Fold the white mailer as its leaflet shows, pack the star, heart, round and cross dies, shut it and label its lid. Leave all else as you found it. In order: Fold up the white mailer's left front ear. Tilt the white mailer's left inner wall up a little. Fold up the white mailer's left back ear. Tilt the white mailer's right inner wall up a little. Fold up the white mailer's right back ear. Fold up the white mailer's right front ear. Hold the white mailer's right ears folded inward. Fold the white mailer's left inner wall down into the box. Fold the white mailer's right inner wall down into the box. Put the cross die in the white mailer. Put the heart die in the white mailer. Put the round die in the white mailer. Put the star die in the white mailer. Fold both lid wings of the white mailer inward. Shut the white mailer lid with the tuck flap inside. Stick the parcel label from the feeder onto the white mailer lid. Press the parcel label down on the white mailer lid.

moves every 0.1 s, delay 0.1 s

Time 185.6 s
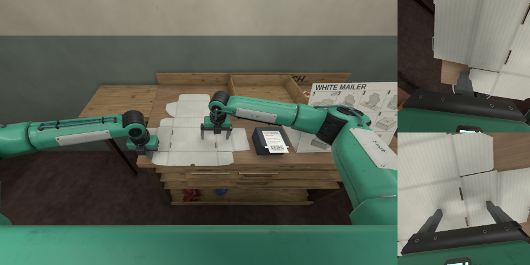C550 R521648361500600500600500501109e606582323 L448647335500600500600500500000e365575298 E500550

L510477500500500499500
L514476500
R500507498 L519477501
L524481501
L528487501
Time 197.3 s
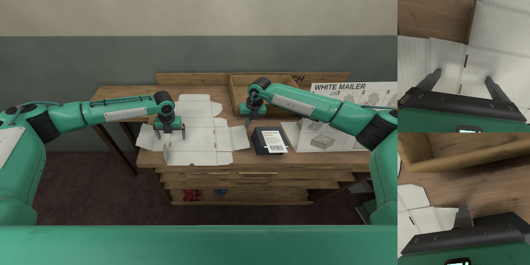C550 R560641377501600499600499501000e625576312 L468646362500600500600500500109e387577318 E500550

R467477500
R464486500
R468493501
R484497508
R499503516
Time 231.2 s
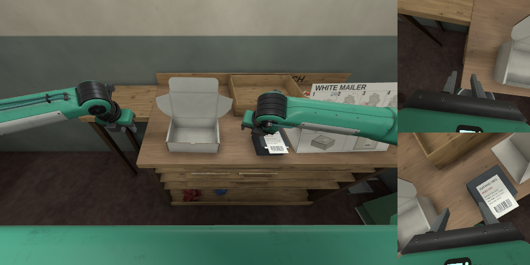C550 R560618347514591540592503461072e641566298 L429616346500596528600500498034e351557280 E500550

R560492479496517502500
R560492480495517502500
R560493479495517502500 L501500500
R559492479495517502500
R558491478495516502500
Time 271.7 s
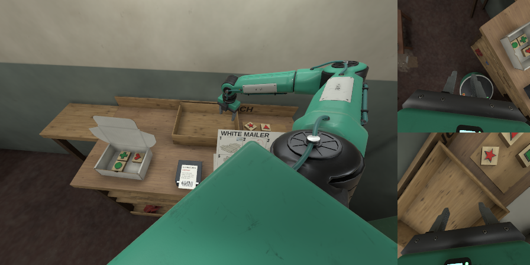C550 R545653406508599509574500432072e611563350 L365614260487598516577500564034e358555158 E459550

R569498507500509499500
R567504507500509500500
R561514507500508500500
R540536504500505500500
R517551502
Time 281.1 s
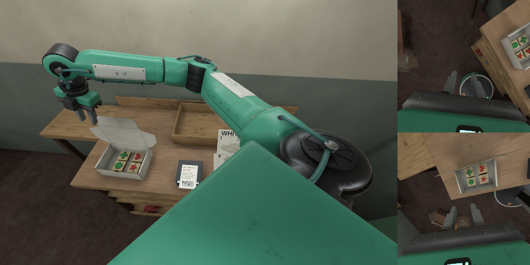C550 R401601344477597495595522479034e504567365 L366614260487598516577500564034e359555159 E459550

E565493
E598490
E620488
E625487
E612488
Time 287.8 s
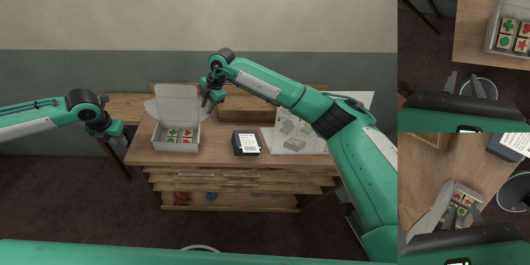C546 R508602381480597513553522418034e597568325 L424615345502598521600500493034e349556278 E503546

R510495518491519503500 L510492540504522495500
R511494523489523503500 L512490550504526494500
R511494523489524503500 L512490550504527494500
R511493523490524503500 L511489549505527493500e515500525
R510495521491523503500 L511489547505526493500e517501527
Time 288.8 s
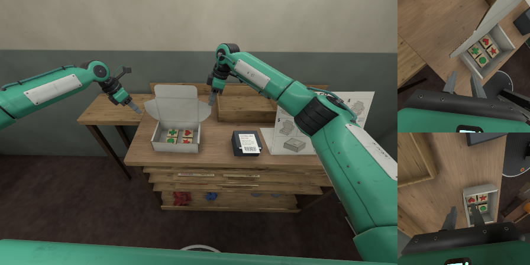C546 R514604399476597498494497400034e586567327 L432607389540590515555489417034e363559298 E503546

L497492519506527495500
R501499498500500500500 L497494519505527495500
L497496520505526495500
L503504517505523496500
L508511511504518497500
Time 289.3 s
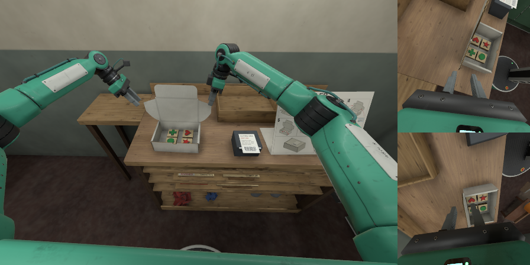C546 R514604399476597499494497400034e586567327 L430604401553585500510494401034e373563309 E503546

L507509504503510498500
L503502500
R501498498
hold
hold
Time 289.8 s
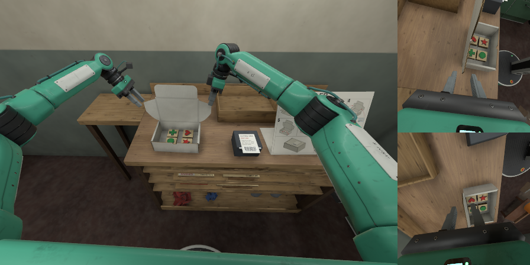C546 R514604399476597499494497400034e586567328 L432607403555583496497497400034e378565314 E503546

hold
L502499500500500501500
hold
L502498499
hold
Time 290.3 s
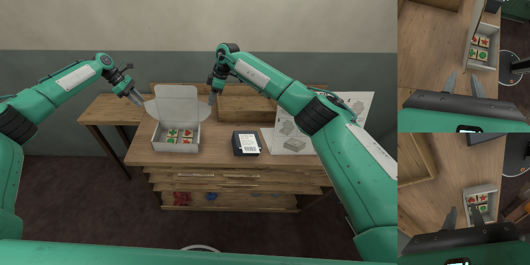C546 R514604399476597499494497400034e586567327 L433607403554584496497497400034e379565314 E503546

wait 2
R498511498 L511512498e507505505
R496521498500501501500 L520524496e508508506
R496521498 L518523496
R499512499500500500466 L509512498500500500466
R499504498 L504504498
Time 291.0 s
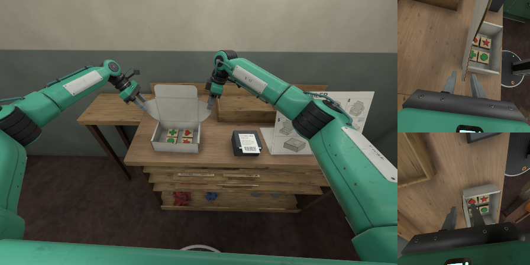C546 R512611399475597498493497400034e585570327 L438614403554584496497497400034e380567315 E503546

hold
hold
hold
hold
R501499498500503500500 L501498498500498500500
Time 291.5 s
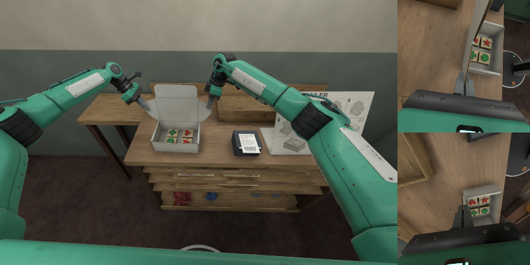C546 R512612398476597498494497400002e585571327 L439616403554584496497497400002e380568315 E503546

R500499494501513500500 L501498494500487500500
R499499489501525499500 L502498489500475501500
R498499486500531499500 L503497485500470501500
R496499487500532499500 L504497485500469501500
R495499488501532499500 L506498486500469501500e482490483
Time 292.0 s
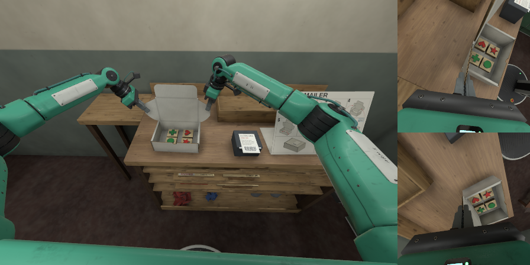C546 R511612395478597507459497409002e590572326 L440616398552584515532498405002e371567307 E503546

R494500488502532499500 L508498486501469500500e485487485
R493500487503531499500e500506499 L510499486503469500500e490491487
R492501486505531500500 L510500486505469499500e493495492
R490503486507532501500 L511502485507469498500
R489503486509532501500 L512503485508469498500
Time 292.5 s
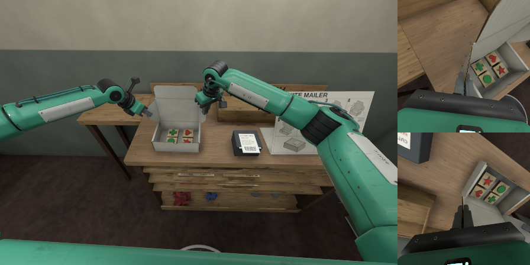C546 R507612388487596524416502446002e592574325 L444616392534582546578502438003e362562298 E503546

R489505486511532502500 L513505486510469496500
R488507486514531504500 L513507487513469494500
R488509486516530506500 L514508488515470493500
R489511487518528506500 L513510489517472491500
R493515486523518504500 L508514489521483492500
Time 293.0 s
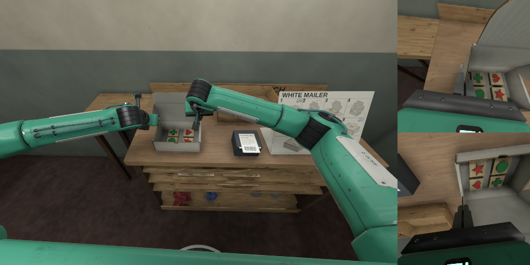C546 R500616381501587550400501501002e589579325 L450619385506565575600501490003e364570300 E503546

R497518485527506501500 L503517489525494496500e501534491
R500520485527499498500e506506497 L499519489526501499500e497532484
R501519487524498496500e502493501 L498518491524503500500e498529485
R501512493515498497500e498491503 L499513494515503501500
R501504498506499498512
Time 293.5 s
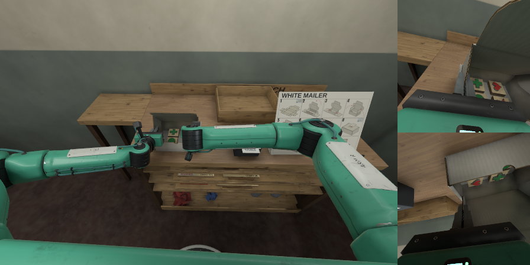C546 R499626375505557582400497508002e589584324 L451628381504527596600497497003e365587296 E503546

L501502499500500500500
hold
L500501499
R501496497
R503485485498496499500e505475504
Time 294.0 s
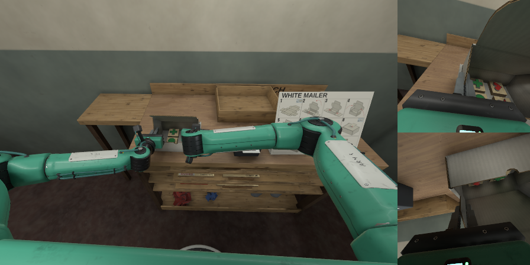C546 R499626375505555583400498507014e589582325 L451628381504525597600498497002e365589295 E503546

R505473474495491497500e516464503
R511469478490485495500e529464497
R517472490485480494500e541467490
R520473497483477494500e544465486
R519472498483477494500e538473485
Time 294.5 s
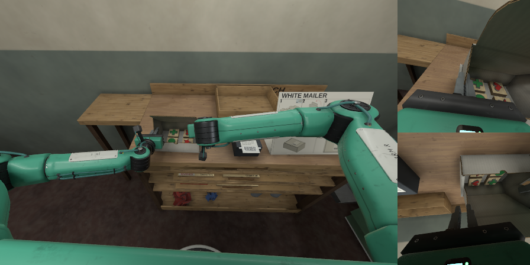C546 R504614367491568573402505483014e600568324 L451629381504525597600498496002e365589295 E503546

R516472498484476494500e531478486
R511473498484476494500
R504474500487476491500
R497477501490476488500
R490480502492476486500
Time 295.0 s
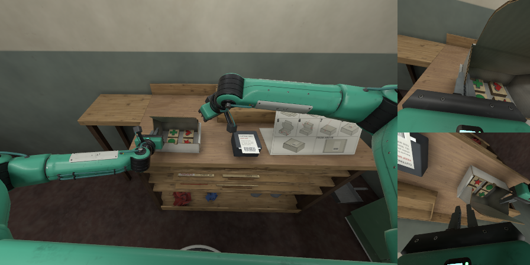C546 R509601367477587544419508441014e613554318 L450629381504524597600498497002e365589295 E503546

R485481503493476486500
R483482504493475486500
R483483505493475486540
R480486508494476486540
R474490512495478487540
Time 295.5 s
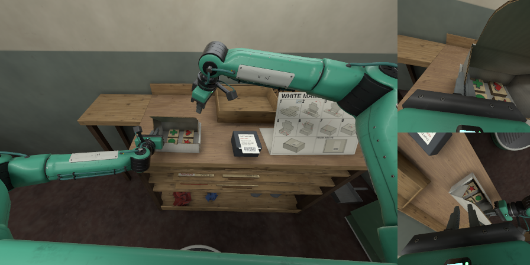C546 R501592370485596523456514411031e599544323 L451629381504524597600498497002e365590295 E503546

R464499518495481489534
R455506524496483491500
R450511527496485492500
R453512526497487492500
R471508516499492495500
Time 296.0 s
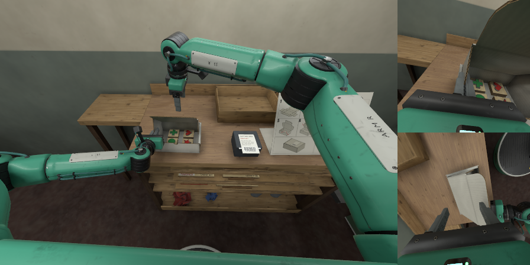C546 R479593381498599511490510401075e566543329 L451629381504524597600498496002e365589295 E503546

hold
hold
R504499499501500501500
hold
R500500498
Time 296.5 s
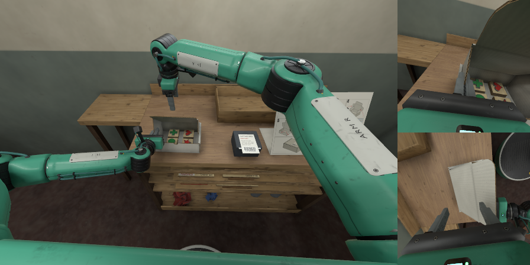C546 R474595384500599511495511401075e554544329 L451629381504524597600498497002e365590295 E503546

R501507491500499500500
R503515481
R503521478499499500500
R502522481497500500500
R501524485495500500500
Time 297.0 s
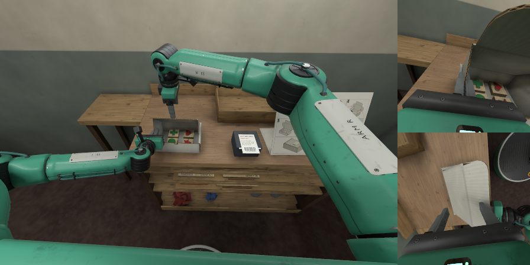C546 R475601377500600510496510401075e558546329 L451630381504524597600498496003e365590295 E503546

R501527489495500500500
R501528494496500500500
R501526499497500500500
R502522502497500500500
R502518504497499500492
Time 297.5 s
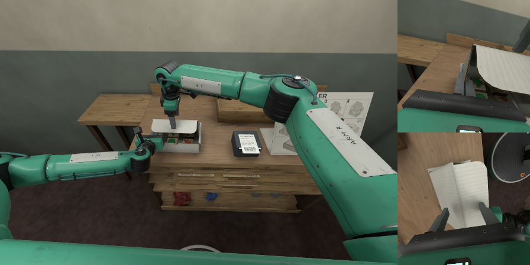C546 R475613374500600501496501400076e558554330 L451630380504524597600498496003e366590295 E503546

R502517506503500500500
R503516509512500499483
R502510507516500499500
R502503504515500499500
R501501502511500500500
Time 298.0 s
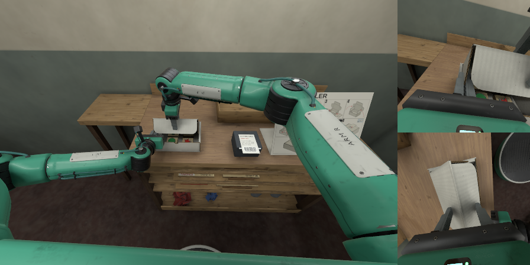C546 R475618377500599512497512401057e559556330 L451630381503526597600498497003e366589295 E503546

hold
hold
R502499501501501500492
hold
hold
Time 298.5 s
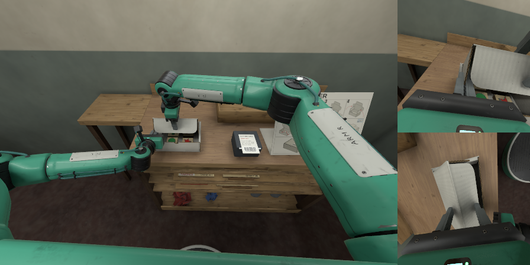C546 R475619377500598519496519402050e561554330 L451630381503526597600498497003e366589295 E503546

R501500500500500500497
hold
hold
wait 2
R501499500501500500492 L502499498501501499511
R501499501501499500500
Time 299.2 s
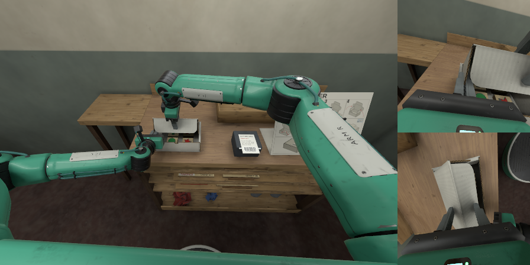C546 R475619377500598519496519402049e561554330 L451630381503526597600498497003e366589295 E503546

hold
R501499500500499500500
hold
L500499499
hold
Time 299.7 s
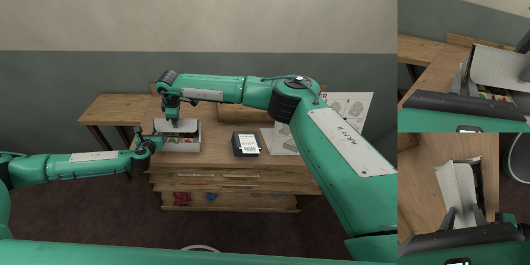C546 R475618378500598519498519402042e561554330 L451630381504525597600497496014e366590295 E503546

R501499499 L501499499
hold
L500498495
R500499500 L500492476500498501500
R500500499502499500500 L496487458500497502500
R501507494509499499500 L478484464500497501500e479488477
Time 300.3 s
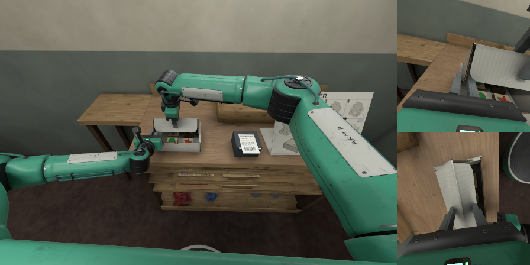C546 R475618378500598519498519402042e560554330 L450629377503525597600498498014e364590293 E503546

R501514489517500499500 L460485482499498500523e471475469
R501519488521500500500 L461489500491498500500
R501519489521499500500 L472495511482498499500
R501517492517500500500 L484497518477498498500
R501513495513500500500 L490498519474497498500
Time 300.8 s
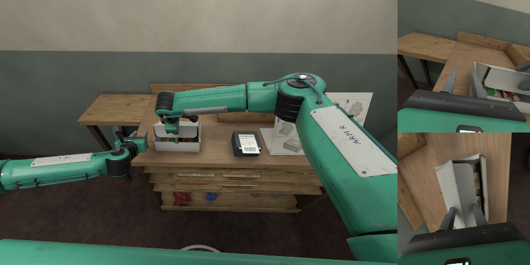C546 R475625374500589546499546411042e564553331 L435623370499538593600498502037e354579282 E503546

R501509497510500500500 L493498519473497497500
R502507497505500500514 L494498519472497497500e510479522
R502507495492500499500 L494498518472497497500e514479526
R502506493479500500518 L495497517472497498500e517483528
R501504491473500501500 L495497517471497497500
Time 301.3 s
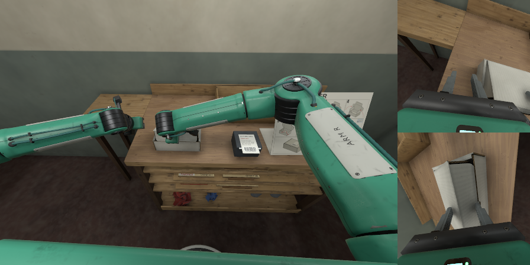C546 R475630372501583555499555417057e563555331 L430623380498576564600496508037e357568291 E503546

R500502489473500501504 L495496517472497497500
R500505488477500501500 L495496516472497497500
R500507489481500501500 L496495514474497498500
R500509491486499501500 L499496508484498499500
R501509494491499500500
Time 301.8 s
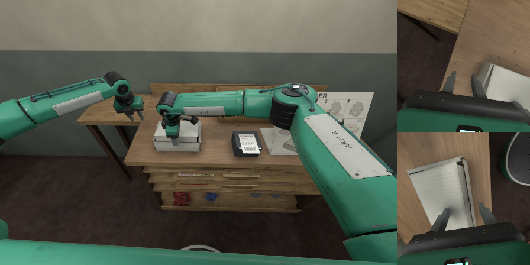C546 R475633367500599516498516401071e563560330 L427621390500598519599497515037e369563306 E503546

R500508495495500500500 L500498497499500500500
R500507496 L500498497500500500500
R501505497
R503499499500500500460
R511481502503500500460
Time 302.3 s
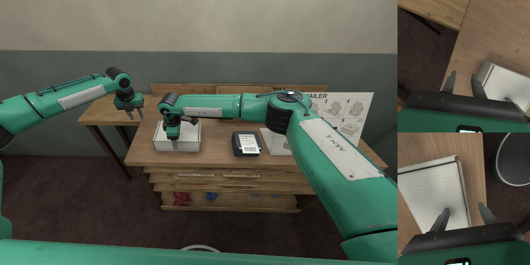C546 R475637366500600507499507400071e562564330 L427620390500599514599498516037e371563308 E503546

R521462505507500500463
R534455509511500500500
R542459511513500500500
R546463512514500500500
R543467512514500499500
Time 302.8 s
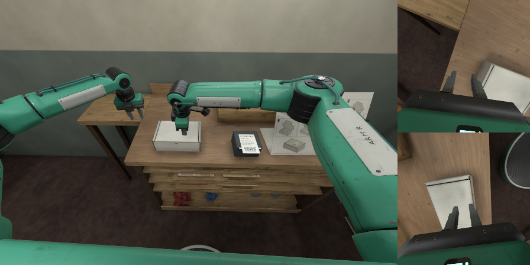C546 R487621370500598521499521402026e576553330 L427620390500599514599498516037e371563308 E503546

R527479507509500499500
R509491502 L500499499
hold
hold
hold
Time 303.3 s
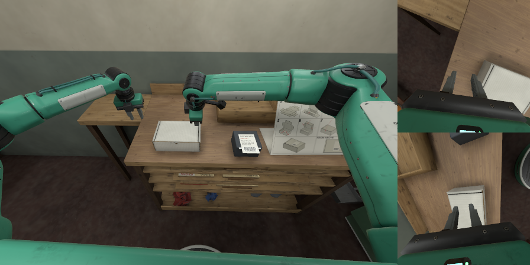C546 R499612373501594534499534406026e587546327 L427620390500599514599498516037e371563308 E503546

hold
R502499498 L502498498
R502499498
L501498498
hold
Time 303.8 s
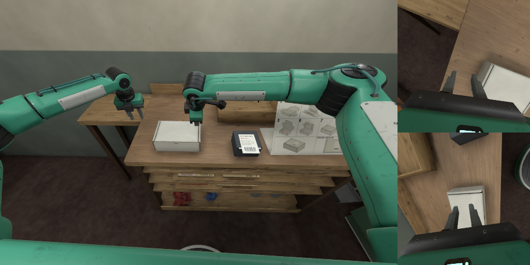C546 R499612373501594534499534406026e587546327 L427620390500599514599498516037e371563308 E503546

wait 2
L501499499
R499501497500500502500
R496505494498500505500e503505500
R493509491496499508500e504507500
R490511487495498510500e508510499
R487513483494498513500e510517499
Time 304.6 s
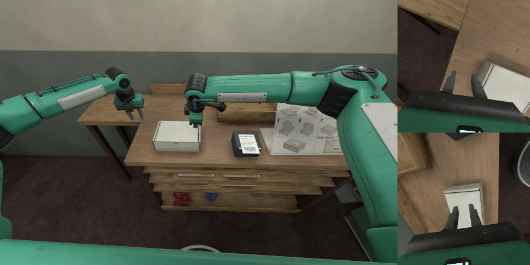C546 R497614371495595531497531405026e589547327 L427620390500599514599498516037e371563307 E503546

R483514479493499517500e513520498
R480514475491499520500e514520497
R478512471489500523500e517524496
R477508469488501525500e519527494
R477503468488503528500e521526492
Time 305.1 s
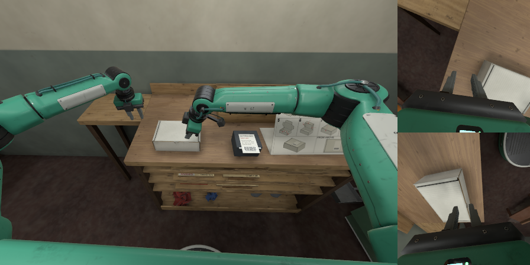C546 R487621360464592517492515401026e596556325 L427620390500599514599498516037e371563307 E503546

R478498467487504530500e522528490
R480490469486506532500e525531487
R484484472485509533500e524533485
R489479476484511533500e526534482
R496473482483513534500e527533479
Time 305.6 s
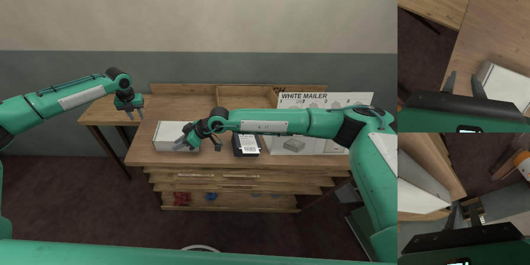C546 R476619344422562503483482403026e609570319 L427620390500599514599498516037e371563307 E503546

R503470488483516534500e527532477
R512469495483519533500e527532474
R521471500482521532500e526534471
R530473506482523531500e525533469
R538479510482524529500e524531468
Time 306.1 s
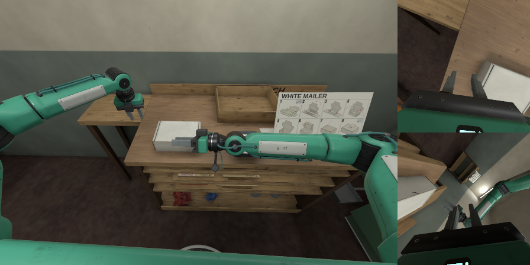C546 R479605340402511519478441422026e623584308 L427620390500599514599498516037e370563308 E503546

R545484512483525526500e523527467
R552491513483527524500e522523467
R557498513484528522500e520518468
R560505510484527519500e519514469
R562510507485527517500e517511470
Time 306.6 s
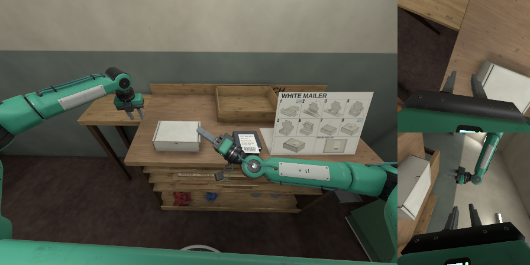C546 R504598347425483564483412456026e635595291 L427620390500599514599498516037e370563308 E503546

R562514503486527514500e516508472
R559516498487525512500e514506474
R556518494487524509500e512504477
R552518491488522507500e511502479
R547517488490520506500e509502481
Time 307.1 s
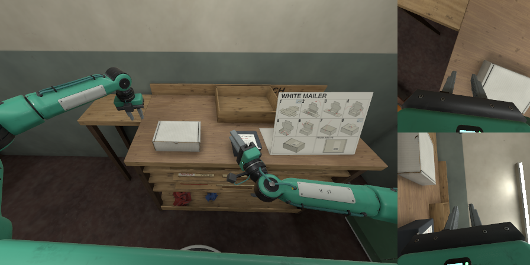C546 R535606349466490594493401487026e644599276 L427620390500599514599498516037e370563308 E503546

R540516487492517505500e507502484
R534513488493515503500e507501487
R528510489494512502500e505500490
R521507490495509501500e503499493
R514505492497506501500
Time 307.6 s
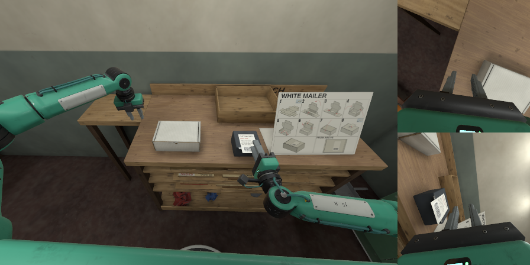C546 R556614343495504600499400504026e649599267 L427620391500599514599498516037e370563308 E503546

R507502496
R502500498500501500500
hold
hold
hold
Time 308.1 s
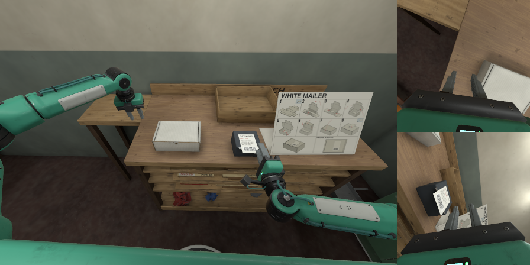C546 R560616341501507600500400507026e649599266 L427620391500599514599498516037e370563308 E503546

hold
hold
R499500500
R498500500
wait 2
R499519502 L521499498
R499539506 L543499498
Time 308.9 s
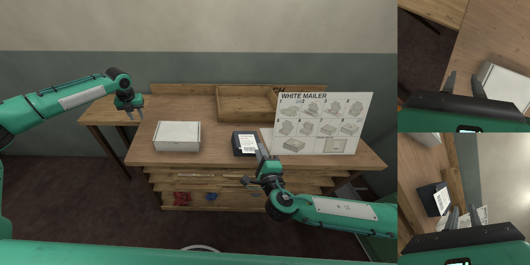C546 R559616341501507600500400507026e649599266 L427620390500599514599498516037e370563308 E503546

R499547509e490517503 L555500498e528500524
R500542512e490513506 L554499498e529498523
R499526518 L552499498e532500523
R499511521499500500500 L548499498e532502521
R500501514 L530499498e521503513
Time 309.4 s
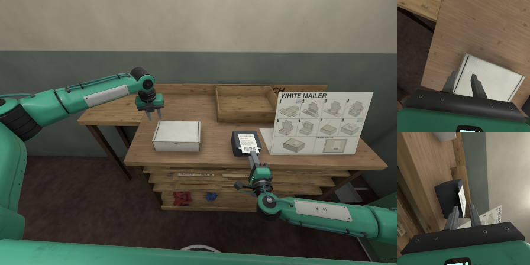C546 R558635347501506600500400506026e644607268 L452620390500599514599498516037e383563319 E503546

R500499505500500500474 L511499498e507501504
hold
hold
hold
L500499499500499500500
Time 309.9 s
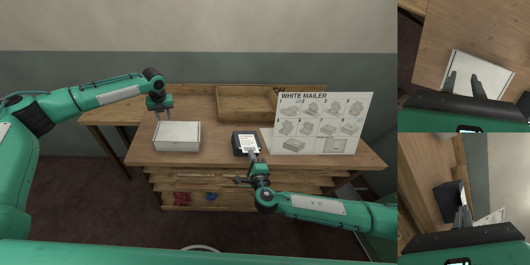C546 R558636352501507600500400507000e643606269 L460620390500599514599498516037e388563322 E503546

hold
R499495498
R496474496
R489455495
R470461502498500500500e485502526
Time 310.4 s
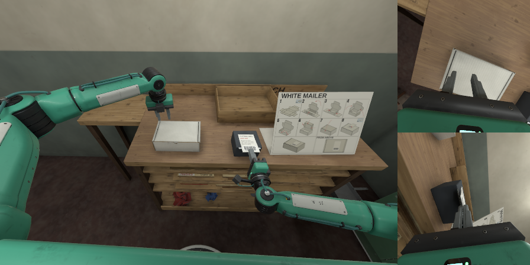C546 R558632351501507600500400507000e644606269 L460620390500599514599498517037e388563321 E503546

R451479511496500500500e464516542
R440492517496500500500e451524547
R438497518496500500500e445524544
R439499517496500500500e442521540
R439499516497500500500e441517536
